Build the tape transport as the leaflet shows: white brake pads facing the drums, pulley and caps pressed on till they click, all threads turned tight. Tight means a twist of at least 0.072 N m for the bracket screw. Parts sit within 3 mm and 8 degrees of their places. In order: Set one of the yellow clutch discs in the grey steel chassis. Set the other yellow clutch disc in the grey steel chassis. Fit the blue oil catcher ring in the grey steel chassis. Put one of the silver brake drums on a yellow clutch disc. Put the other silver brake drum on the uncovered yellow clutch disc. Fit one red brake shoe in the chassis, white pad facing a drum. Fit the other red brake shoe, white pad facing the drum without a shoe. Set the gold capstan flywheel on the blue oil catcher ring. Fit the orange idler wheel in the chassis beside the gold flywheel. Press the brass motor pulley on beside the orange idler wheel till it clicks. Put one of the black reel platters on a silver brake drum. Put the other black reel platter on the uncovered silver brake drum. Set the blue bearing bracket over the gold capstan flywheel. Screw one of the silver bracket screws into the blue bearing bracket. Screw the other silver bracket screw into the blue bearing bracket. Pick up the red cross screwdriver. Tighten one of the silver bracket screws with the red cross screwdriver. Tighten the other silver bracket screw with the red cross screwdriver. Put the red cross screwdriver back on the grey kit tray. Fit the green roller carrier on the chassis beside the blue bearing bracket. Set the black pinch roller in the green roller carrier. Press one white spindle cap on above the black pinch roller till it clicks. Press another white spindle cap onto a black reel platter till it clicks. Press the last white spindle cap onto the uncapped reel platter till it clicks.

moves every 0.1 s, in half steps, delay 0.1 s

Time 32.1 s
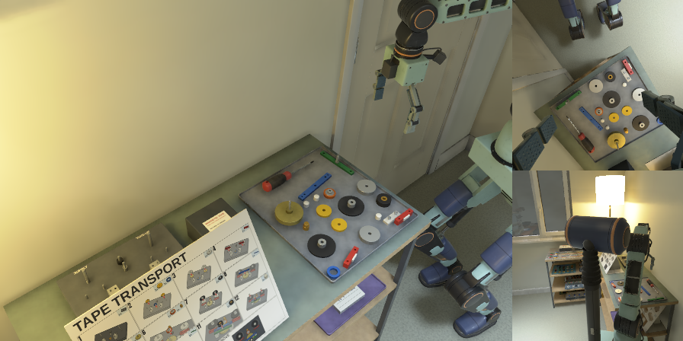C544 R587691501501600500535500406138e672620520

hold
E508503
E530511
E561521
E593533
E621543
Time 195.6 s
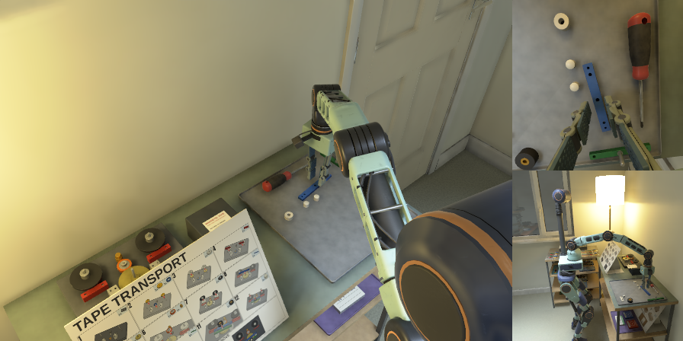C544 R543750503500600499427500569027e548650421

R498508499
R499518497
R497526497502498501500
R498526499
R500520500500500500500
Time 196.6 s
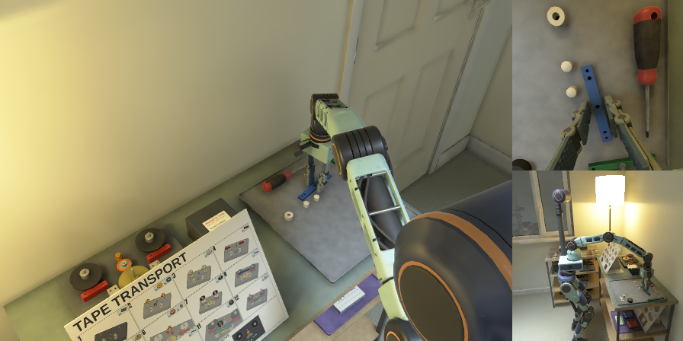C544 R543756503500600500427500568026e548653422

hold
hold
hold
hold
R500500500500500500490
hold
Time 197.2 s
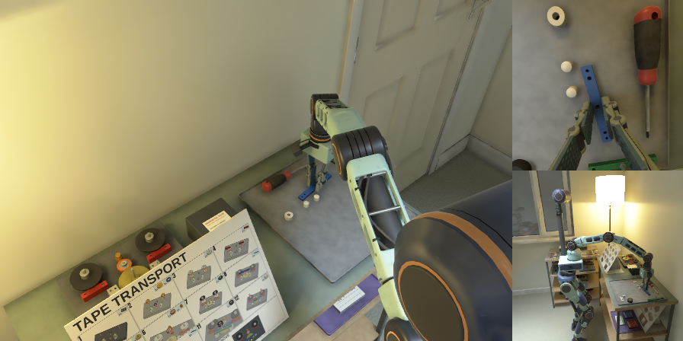C544 R543757503500600500427500568018e548653422

hold
hold
hold
R500486500
R496468498
R484448491
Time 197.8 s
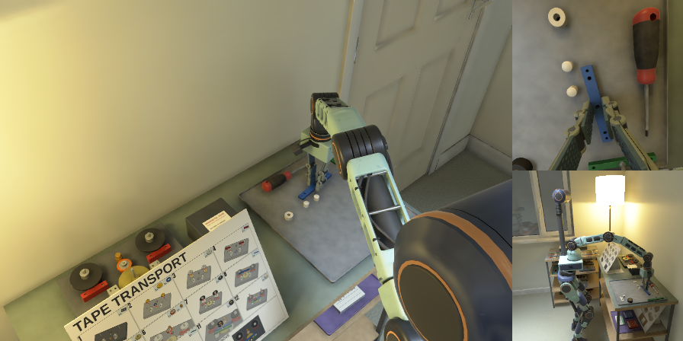C544 R543753503500600500427500568018e548651421

R471438478
R445442461500502500500
R426456446
R414466438498502499500
R414470438498504499500
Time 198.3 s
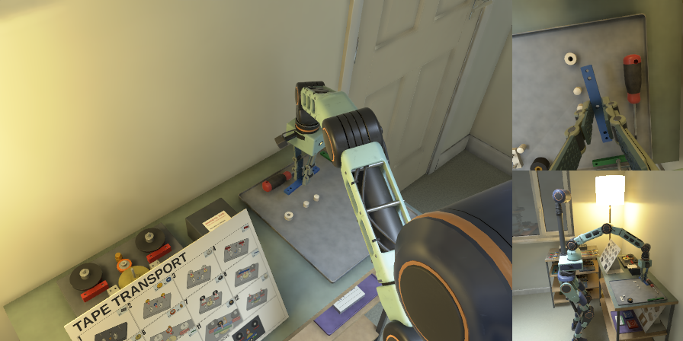C544 R527740491500600500428500569018e539634411

R415474441
R411474439499502502500
R412476437500504500500
R414480438
R412484437497502501500
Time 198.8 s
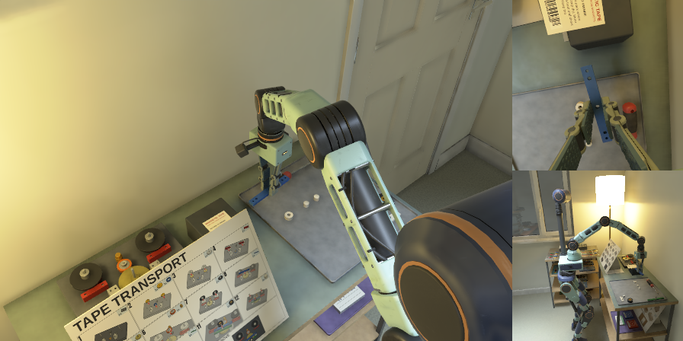C544 R503733474501600501430500572018e527623399

R410486437497502501500
R412490437500504500500
R412492437
R410494437499502502500
R413494436499502502500
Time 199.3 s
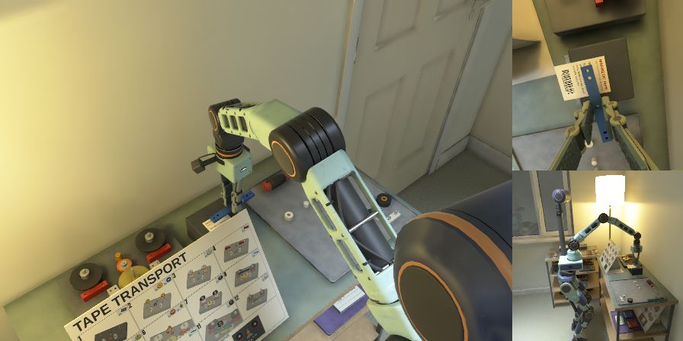C544 R479731456500600500432500573018e517620388

R416494435500504500500
R415492432
R415494432497502501500
R415494430497502501500
R416494433499504502500
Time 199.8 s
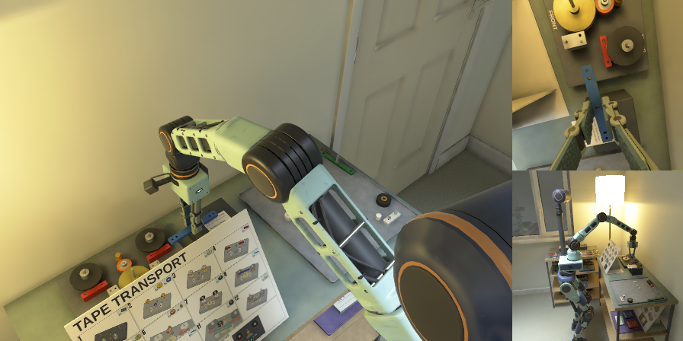C544 R456729438500600500434500575018e507620377

R414494429
R418494429500502500500
R418496429500502500500
R424498436499502502500
R435502446499502502500
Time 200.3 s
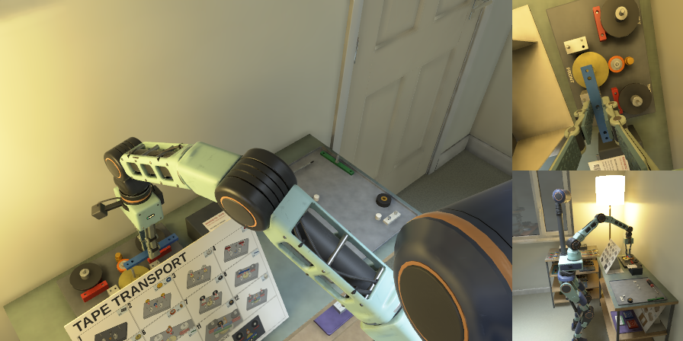C544 R434728419500600500436500577018e498625368

R454506461
R473512477
R489508491
hold
R500500500
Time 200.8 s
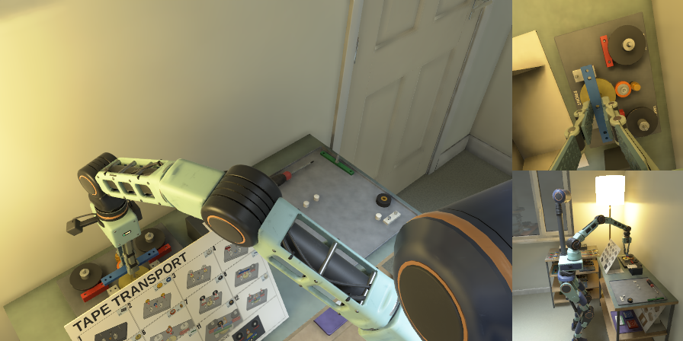C544 R427729412500600500437500577018e494628366

hold
hold
R501506503501502498500
R503514503
R502516501
R500510500
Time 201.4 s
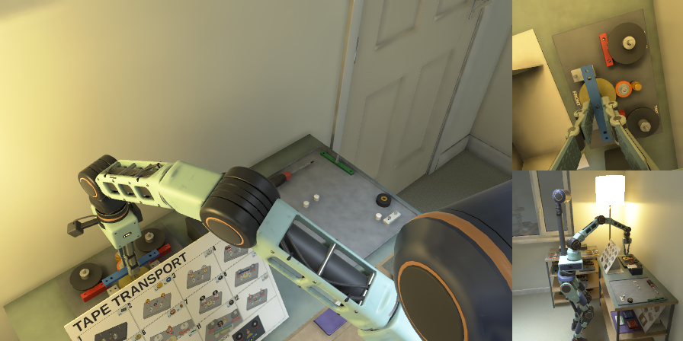C544 R427732413501600500437500578018e494629366

hold
hold
hold
R500510500
R500522500
R500526500
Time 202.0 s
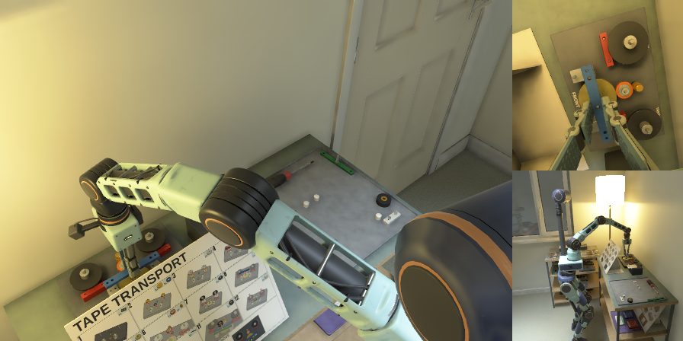C544 R427735413501600500437500578018e493630366

R500522500
R502516501
R500512500
hold
hold
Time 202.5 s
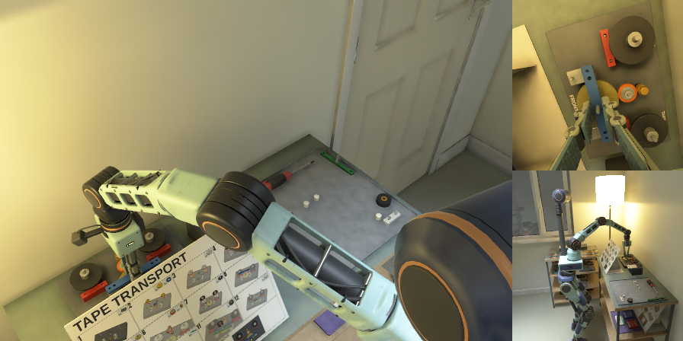C544 R427739413501600500437500578018e492632367

hold
R500502500
R500506500500500500510
R502506501500500500508
hold
hold
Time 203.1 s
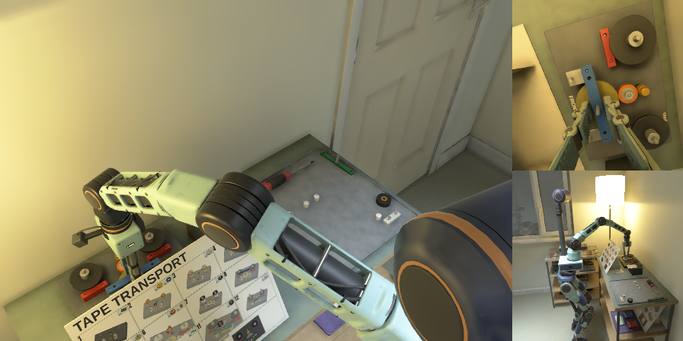C544 R427740413501600500437500578026e492632367

hold
hold
R500480500
R502460501500498500493
R514448513500490500500
R530450525500480500500
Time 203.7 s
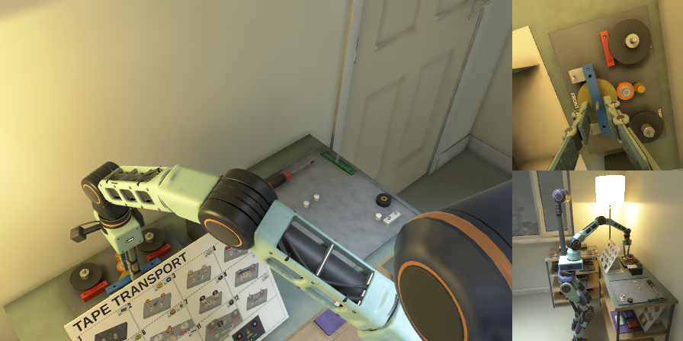C544 R428733414501600500435500576019e494629367

R546468539500472500500
R556490546500466500500
R558504551500462500500
R558504551500462500500
R559504549501464498500
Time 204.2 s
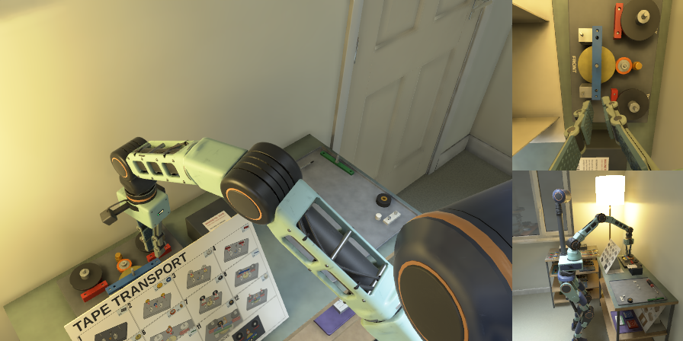C544 R442729426500600500414499551019e503622373

R561504550501464498500
R559504549500462500500
R560504552500462500500
R561504550500464500500
R561504550501464498500
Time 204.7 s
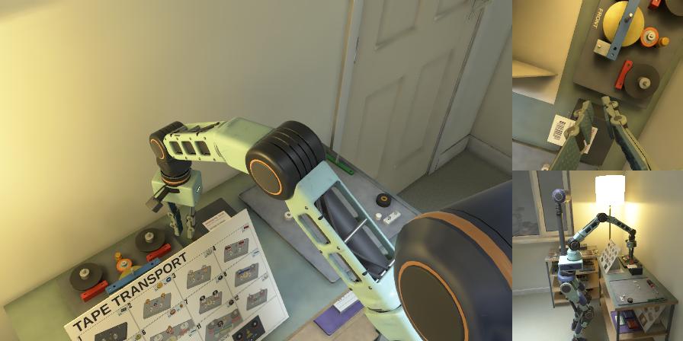C544 R459730440499600500402499518019e512619382

R559502549501462498500
R560504547500462500500
R564504547500464500500
R565504541501464498500
R567504535501462498500
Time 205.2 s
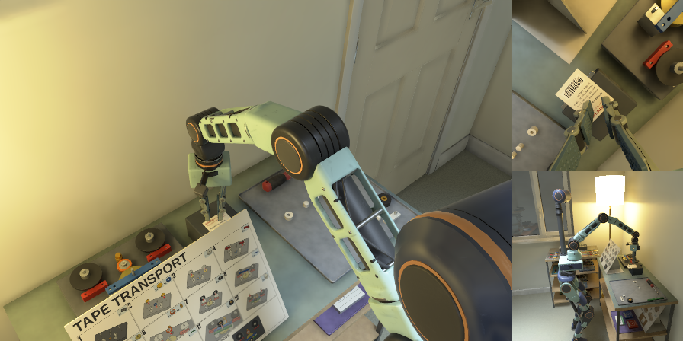C544 R476731453500600501402500483019e521618391

R571504528500462500500
R576504522500464500500
R575504515501464498500
R574506512501464498500
R576506511500464500500
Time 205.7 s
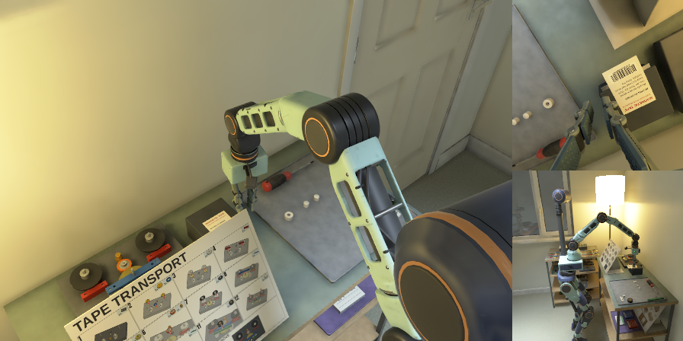C544 R496733459500600501414500449019e533615395

R578506512498462499500
R576508511498462499500
R576510511501462498500
R576510511501464498500
R579510510500464500500
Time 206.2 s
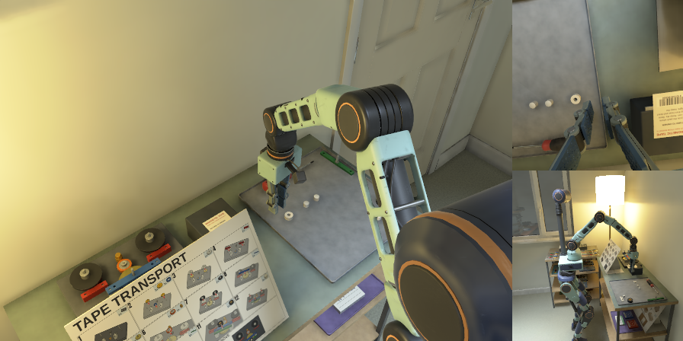C544 R517735462500600500437500422019e546612397

R576510511500462500500
R576510511501462498500
R575510510498464499500
R576510511498464499500
R576510511500462500500
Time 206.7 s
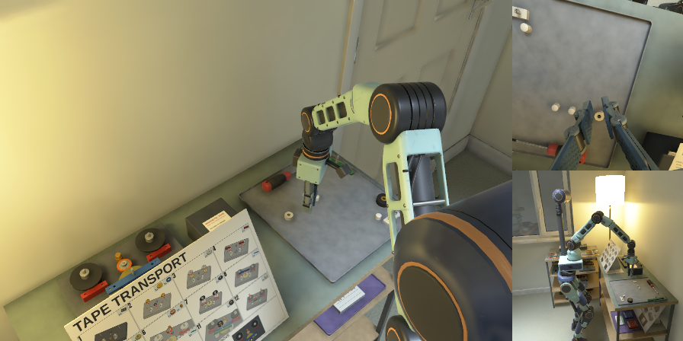C544 R538737466499600500468499405019e559613400

R577512509501462498500
R576512511501464498500
R576510511500464500500
R576510511500462500500
R578510512500462500500
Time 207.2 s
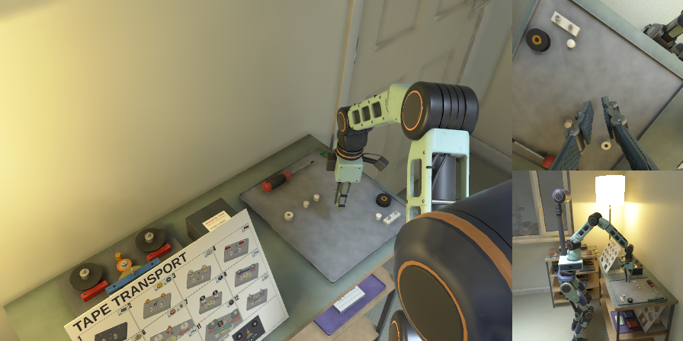C544 R559740469500600500503500400019e573615402

R575510510500464500500
R576510511501464498500
R576510511501462498500
R577512509500462500500
R576512511500464500500
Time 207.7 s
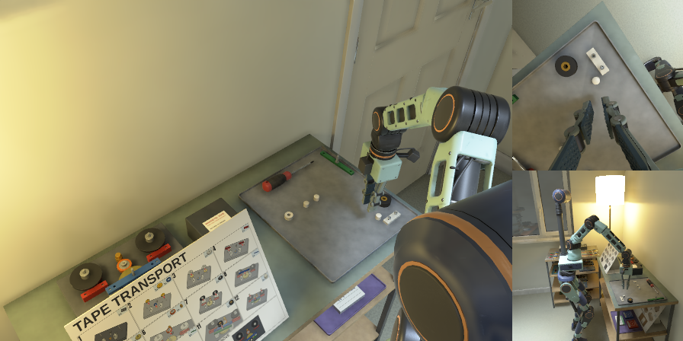C544 R580743472499600500538500407019e587619403

R575514510501464498500
R570514510501466498500
R557516506500476500500
R535516505500488500500
R514508502
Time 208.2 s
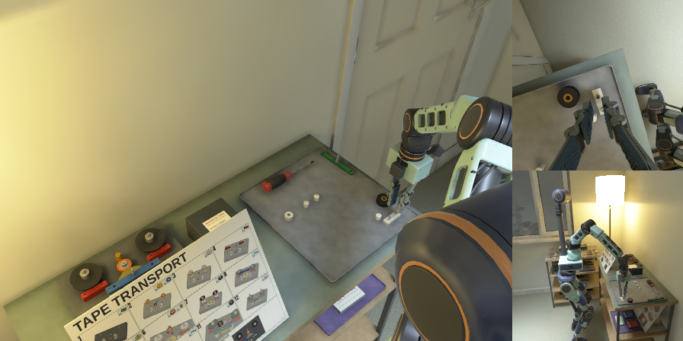C544 R596747474499600499560500420019e597625404

R504502500
R500500500
hold
hold
hold
R498508499
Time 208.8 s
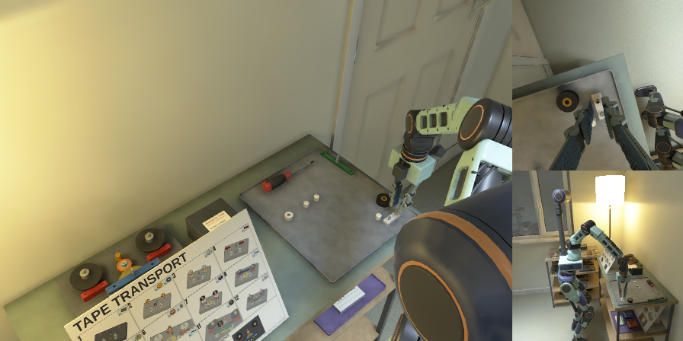C544 R597748474500600500560500420019e597625404

R496516498
R496524498
R498526499
R500520500
R500514500
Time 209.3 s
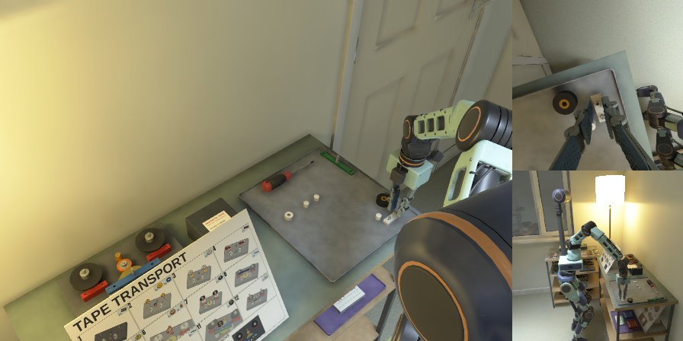C544 R596753474500600500560500420019e597628406

hold
hold
R502500501500500500481
hold
hold
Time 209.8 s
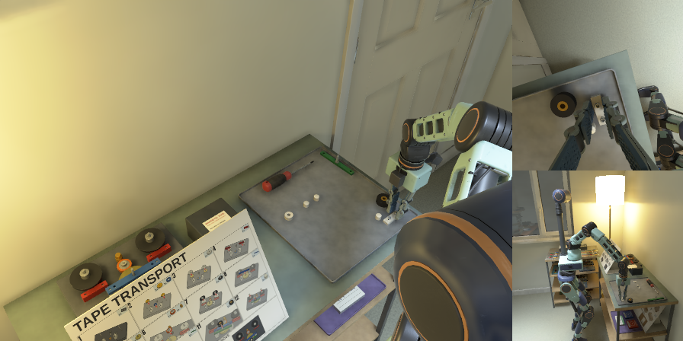C544 R596754474500600500560500420016e597629406

hold
hold
hold
hold
hold
R500484500
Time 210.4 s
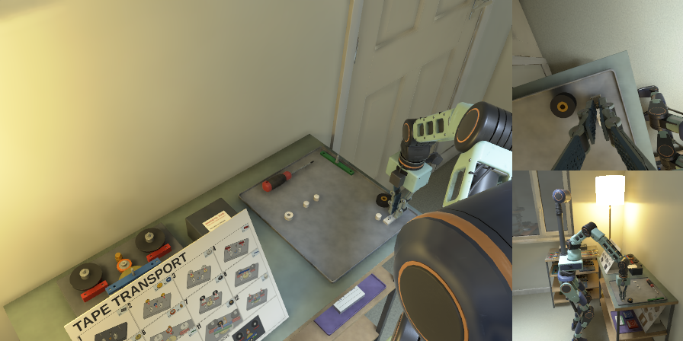C544 R596754474500600500560500420008e597629406

R495470497e502482486
R469460495
R440458492
R413464488
R398476486500500500500
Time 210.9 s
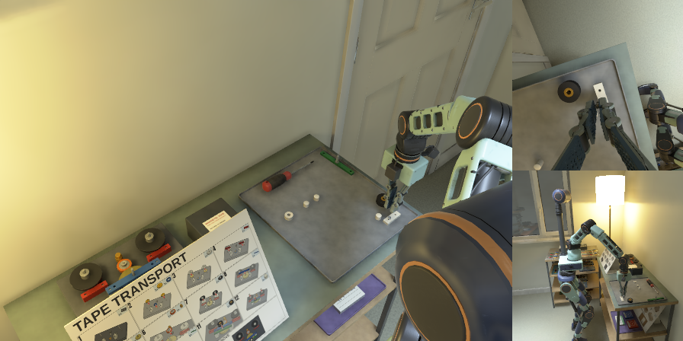C544 R588745473500600500560500420008e592621403

R394482486
R390482485
R390482485
R389482487
R390482485
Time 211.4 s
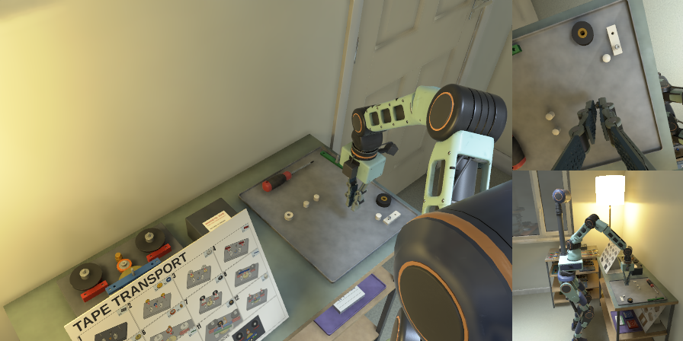C544 R558740468500600500560500420008e577615402

R392482486
R392482486
R394482486
R392482486
R393482484
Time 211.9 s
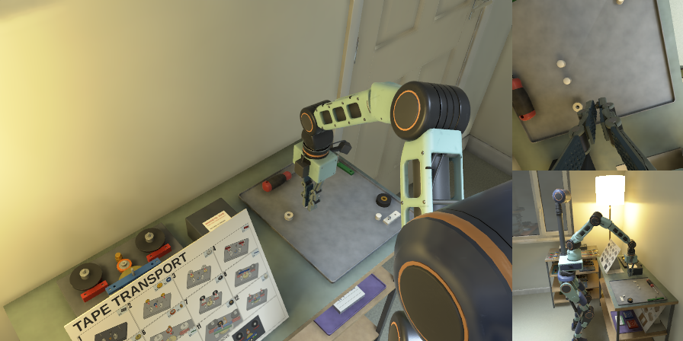C544 R529735464500600500560500420008e562614402

R390482485
R392484486499500502500
R390486485
R390486485
R392488481
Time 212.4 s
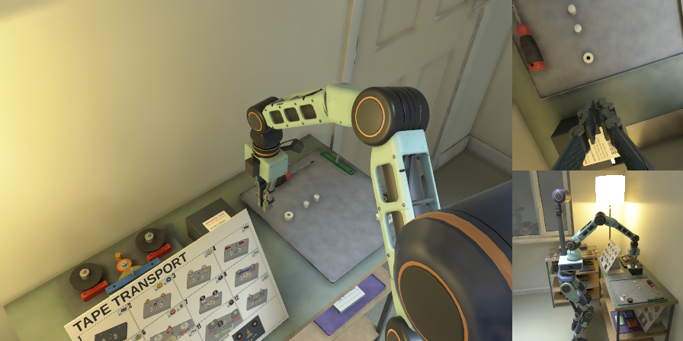C544 R499731459500600499560499420008e547617402

R394492477
R398494468
R402496455
R408494442
R411494435
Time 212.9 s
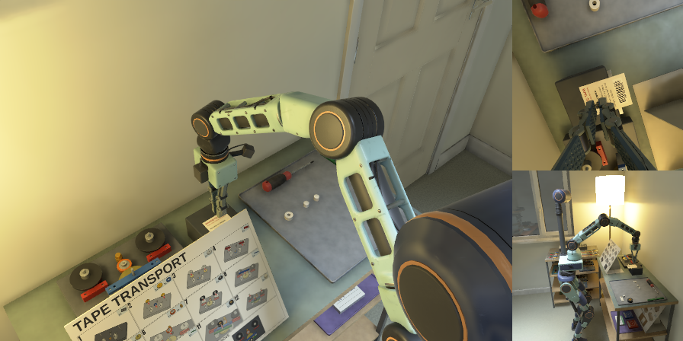C544 R471728450500600500560499420008e531621399

R415494432
R414494429
R414494428
R417494431
R415496430
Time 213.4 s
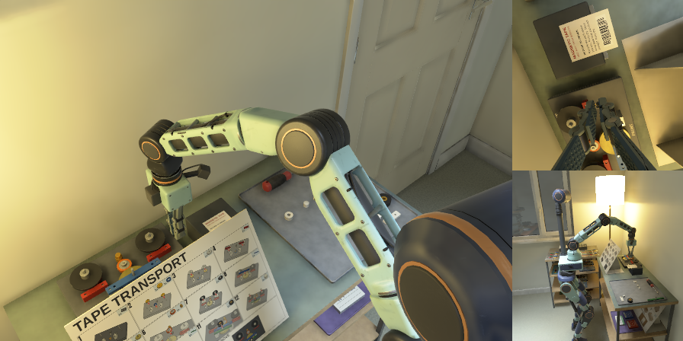C544 R447727430500600500560500420008e517623391

R415496430499500502500
R415498430
R417502431
R426516437
R440528448
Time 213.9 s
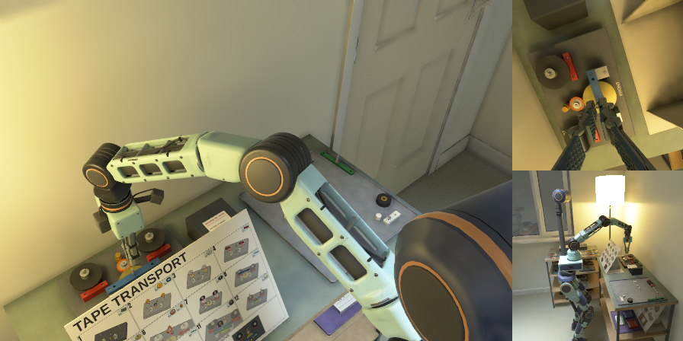C544 R425727411500600500560500420008e502631383

R460532468
R481530485
R494518495
hold
hold
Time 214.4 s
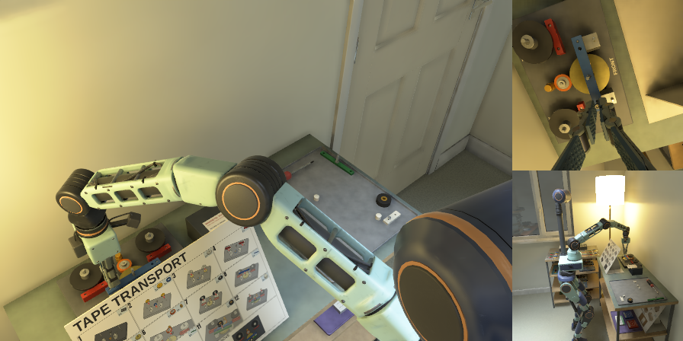C544 R417733405500600500560500420008e498636381

R500506500
R500514500
R500516500
R500512500
Re502504505
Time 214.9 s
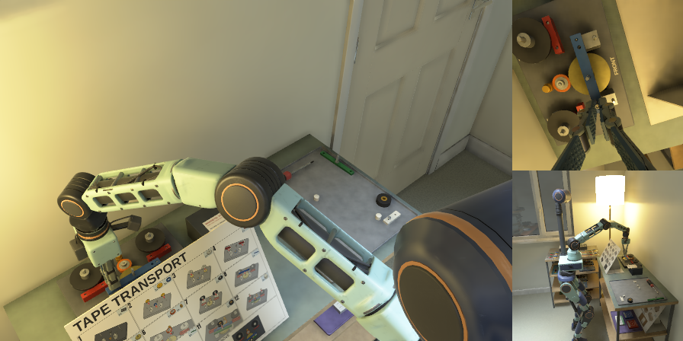C544 R417736405500600500560500420008e497637381

hold
hold
hold
R500504500
R500508500
R500510500
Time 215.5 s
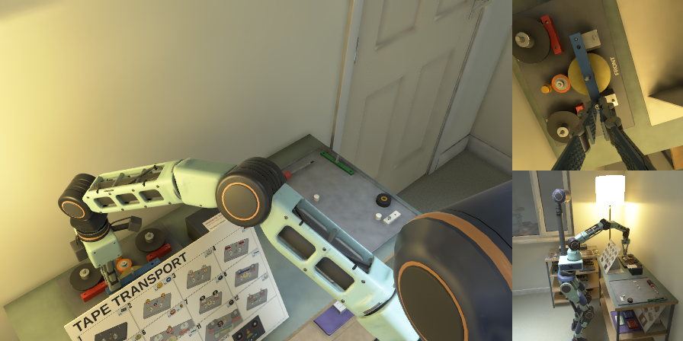C544 R417737405500600500560500420008e497638382

R500508500500508500500
R500504500500544500500
R500502500500582500500
R500502500500600500500
R500500500500604500500
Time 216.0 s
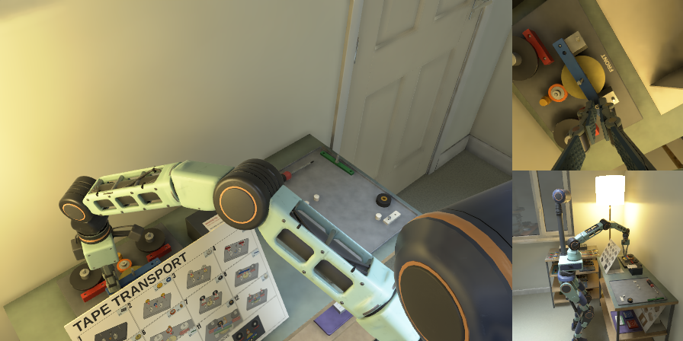C544 R417738405500600500521500402008e496637379

R501500498500604500500
R501500498500604500500
R501500498498604499500
R501500498498604499500
R501500498500604500500
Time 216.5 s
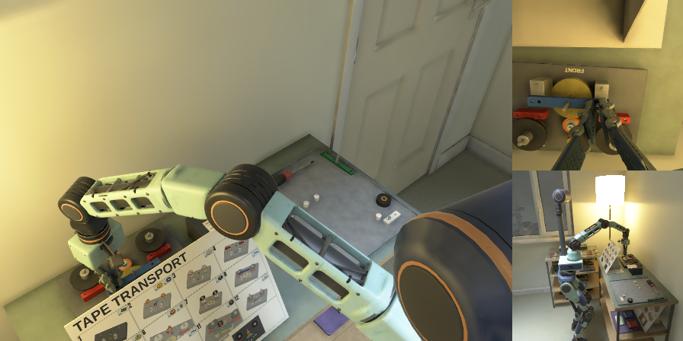C544 R417738405500600500430500429008e493636374

R499500497499602502500
R499500497499604502500
R499500497500604500500
R499500497500606500500
R499500497499604502500
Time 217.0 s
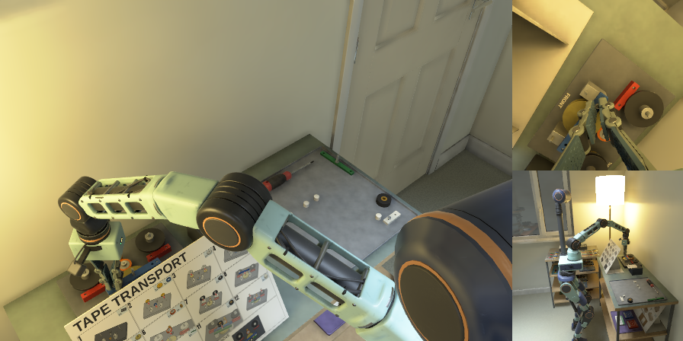C544 R418738405500600500402500519008e491636368

R499500497499604502500
R497500497500604500500
R497500497500604500500
R497500497499604502500
R497500497499604502500
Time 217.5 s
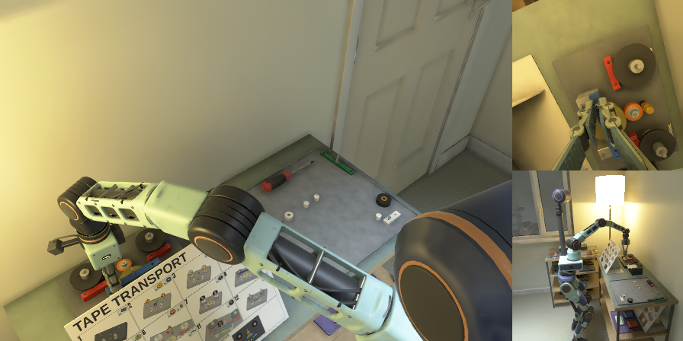C544 R418738405500600500462500593008e488637363

R496500498500596500510e495504487
R496500498500560500507
R498500499502520501500
hold
R502502501500500500500
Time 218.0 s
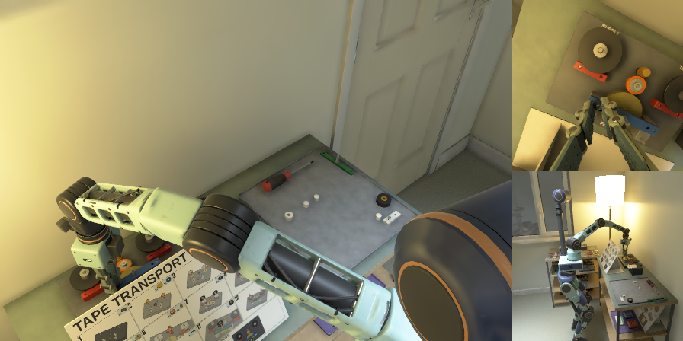C544 R417738405500600500518500598015e487637361

hold
hold
R502502501500454500500
R501502503500408500500
R501502503501392498500
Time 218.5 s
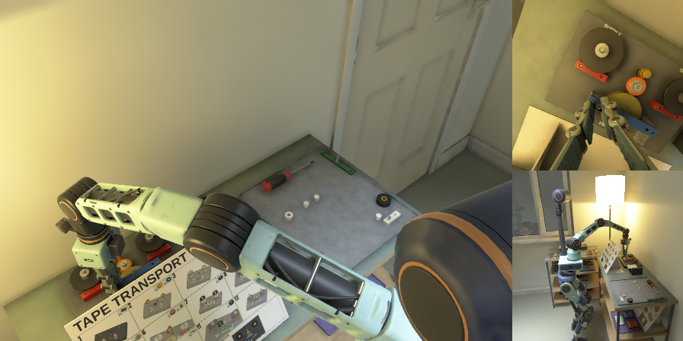C544 R418738405500600500495500600015e488637363

R499502502500390500500
R500500500500390500500
R500500500500390500500
R499500502500392500500
R499500502500394500500
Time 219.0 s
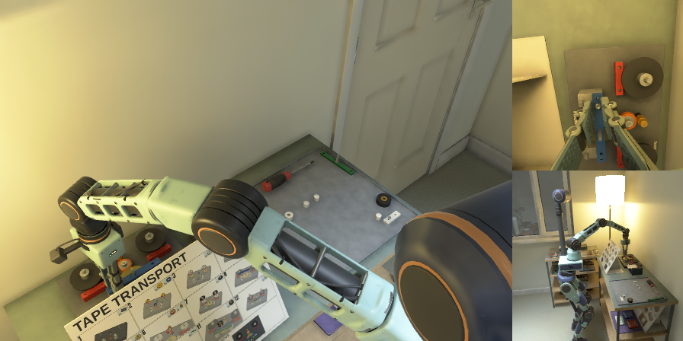C544 R417738405500600500411500546015e491636368

R500500500500392500500
R500500500500392500500
R500500500500390500500
R500502500502392501500
R500500500502394501500
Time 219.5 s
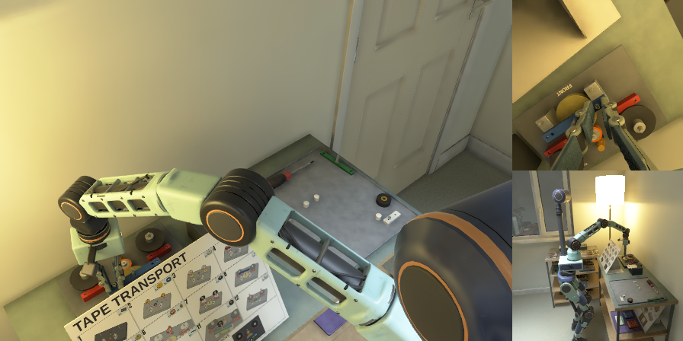C544 R417738405500600500415500448015e493636374

R500500500501392498500
R500502500501394498500
R498500499500392500500
R500500500500390500500
R500500500501392498500
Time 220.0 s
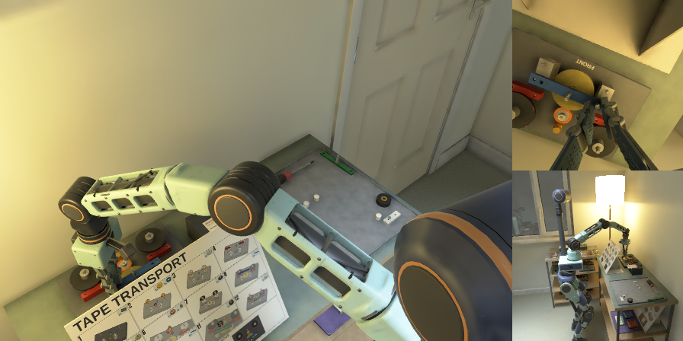C544 R417738405500600500500500400015e496637379

R500500500501392498500
R500500500500392500500
R500500500500390500500
R500500500500392500500e511512525
R498500499500392500500
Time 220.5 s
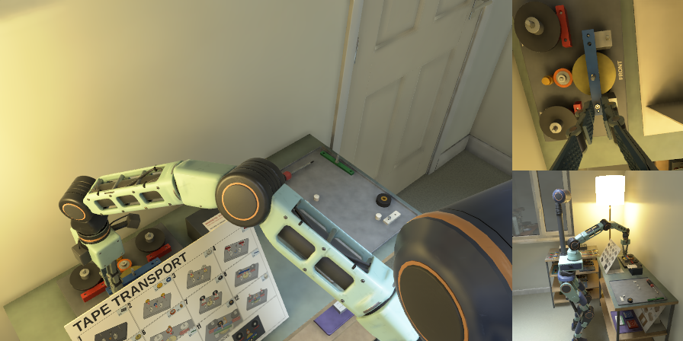C544 R417738405500600500586500448015e498640384

R502500501500390500500
R500502500502394501500
R500500500502392501500
R500500500501392498500
R500500500501400498500
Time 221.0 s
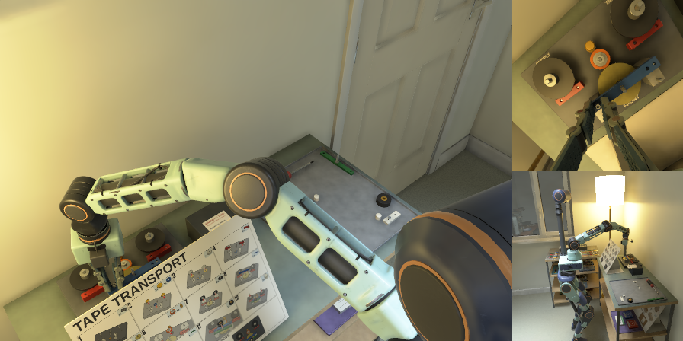C544 R417738405500600500588500547015e500642389

R500502500500438500500
R502500501500478500500
hold
hold
hold
